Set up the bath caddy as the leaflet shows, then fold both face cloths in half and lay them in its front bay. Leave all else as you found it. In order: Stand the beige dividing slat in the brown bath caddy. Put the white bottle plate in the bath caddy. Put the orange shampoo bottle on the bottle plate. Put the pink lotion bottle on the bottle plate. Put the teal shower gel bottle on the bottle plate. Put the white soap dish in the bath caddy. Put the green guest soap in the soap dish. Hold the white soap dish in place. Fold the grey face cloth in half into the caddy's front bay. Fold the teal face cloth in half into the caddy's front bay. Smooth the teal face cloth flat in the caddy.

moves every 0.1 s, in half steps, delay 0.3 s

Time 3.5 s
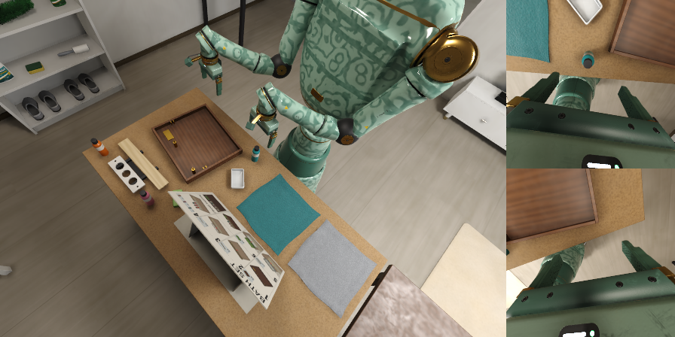C562 R469695454500600499441501580110e539659451 L523697392501600501440500580110e592656372

hold
R498498499
R490492493502494504500
R474480485506484509500
R458464477509476516500
R442448468513468521500e473490497
R427432458517458528500e465488498
R418416447523450534500e460482495
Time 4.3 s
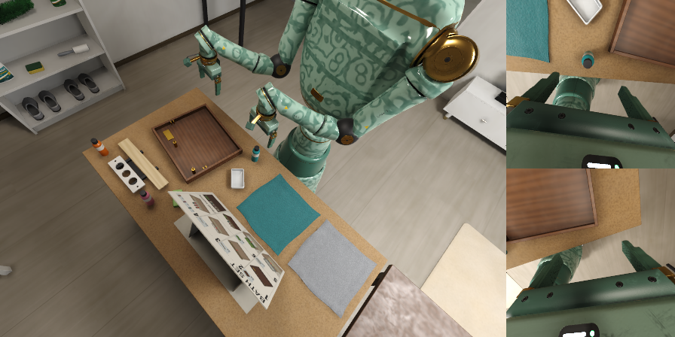C562 R466693452497600501436497577110e537658450 L523697392501600501441500580110e591656372

R411394435529444539500e455478491
R407374423536440546500e449472490
R411358414543438551500e449468490
R419340402549436557500e446464490
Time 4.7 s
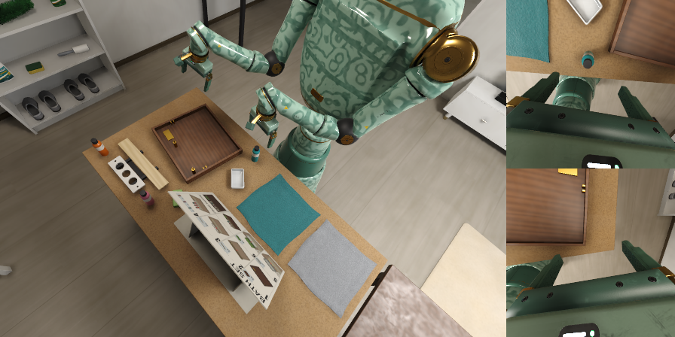C562 R450679443475596510419474553110e530655449 L523697392501600501441500580110e591656372

R434330393555436558500e447462493
R451320383561436563500e445458496
R473320376566440566500e447456500
R495328371571444570500e448454501
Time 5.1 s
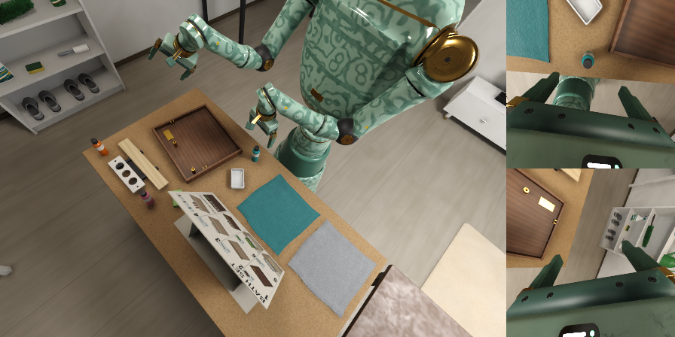C562 R431649425436575518424435499110e518648446 L523697392501600501441500580110e591656372

R515342370574450569500e451452505
R533360373577456569500e454450508
R547384377577462569500e456450511
R553414386573468566500e459454514
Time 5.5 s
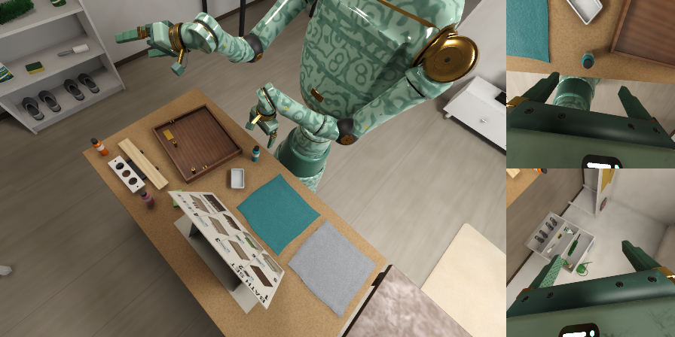C562 R425606395402521506480430431110e504635445 L523697392501600501441500580110e591656372

R553442396571474562500e463456516
R553464408569478559500e464456517
R548484421564482552500e471460519
R539502435557486548500e475464519 L502498501
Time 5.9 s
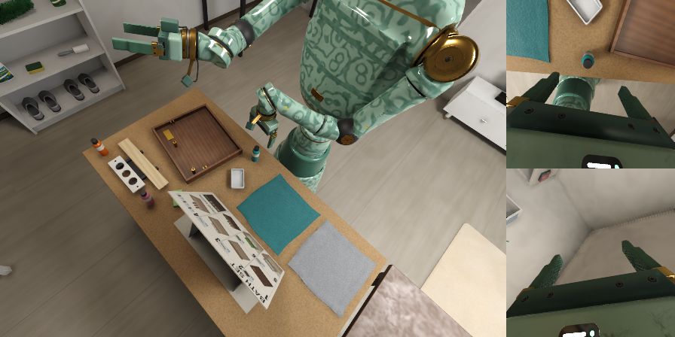C562 R433585372403480483522474406110e497627447 L523697392501600501441500580110e591656372

R529512450550490541500e478466519
R521518461544492535500e482472517
R515518471534494528500e486478514
R511516481525496520500e489482512
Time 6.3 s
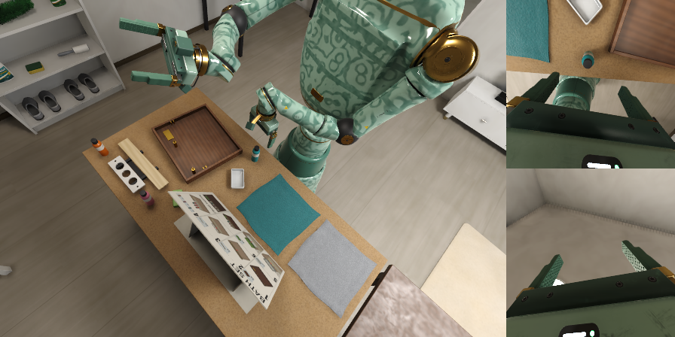C562 R443581354420458457532531410110e491618449 L523697392501600501441500580110e592656372

R507510490517496511500
R502504497508498506500
hold
hold
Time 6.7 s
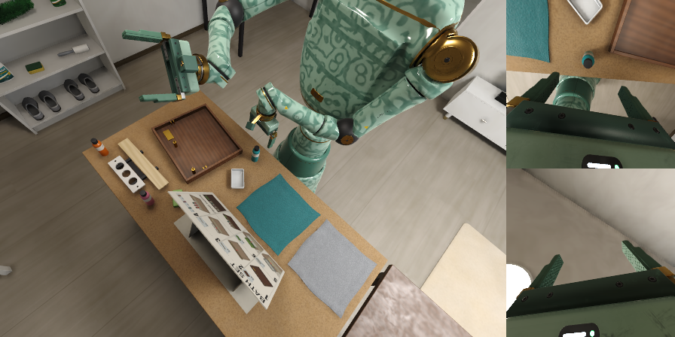C562 R446585348431456443525560424110e488613452 L524697392501600501441500580110e592656372

hold
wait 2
R503498499
hold
R502498501
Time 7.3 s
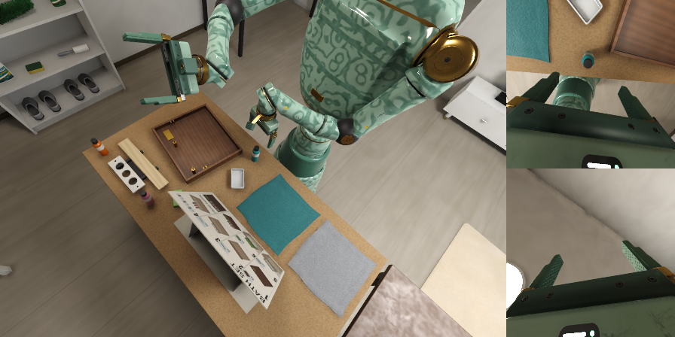C562 R446585347432456441524563426110e487612453 L524697392501600501441500580110e592656372

hold
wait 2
R504502498503500502500
R509504490509498508500
R517510478515494513500
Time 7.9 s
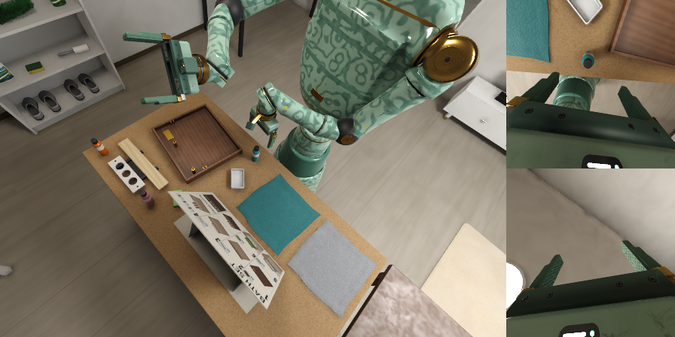C562 R446585347432456441524563426110e487612453 L524697392501600501441500580110e592656372

R526518465524492521500
R537528455533490530500e502500494
R545538448541486535500e503504495
R552554444549484542500e503502495
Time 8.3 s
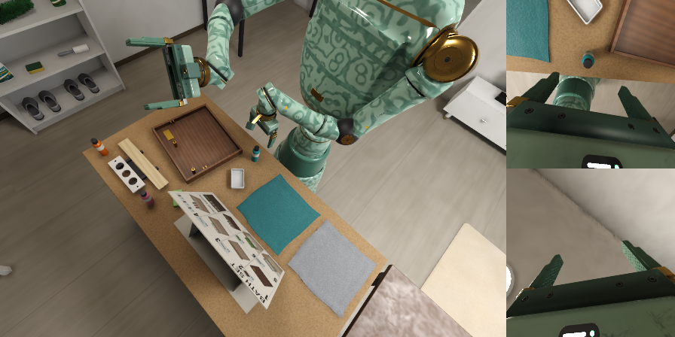C562 R449587344437457435521571433110e487612452 L524697392501600501441500580110e592656372

R560570444556480550500e502498494
R566588445560476557500e502498494
R571606451562470561500e503498492
R572624461567466565500e504498491
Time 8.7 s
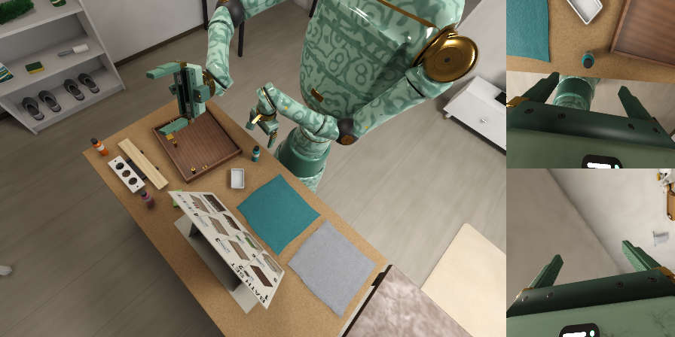C562 R459597332456466417502592461110e488612450 L524697392501600501441500580110e592656372

R569640479568464567500e504496491
R563652499567458569500e505496489
R554656520568454570500e502496489
R543658541568448567500e503494488
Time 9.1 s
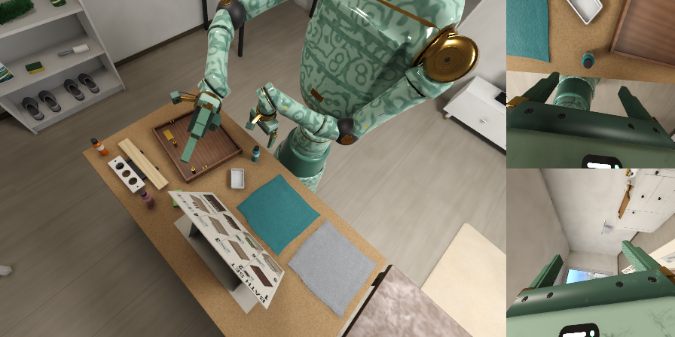C562 R474622322486497401460592503110e489612448 L523697392501600501440500580110e592656372

R525652563569448563500e503494488
R516642580566444559500e504496486
R501628595564442555500
R491610603561444549500
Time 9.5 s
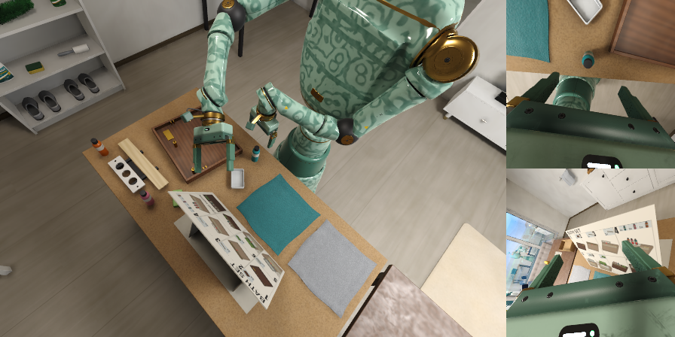C562 R484656328509545411416552518110e490612446 L524697392501600501441500580110e592656372

R480590605559446542500
R474572603556450535500
R470554598550454529500
R470536588545460523500
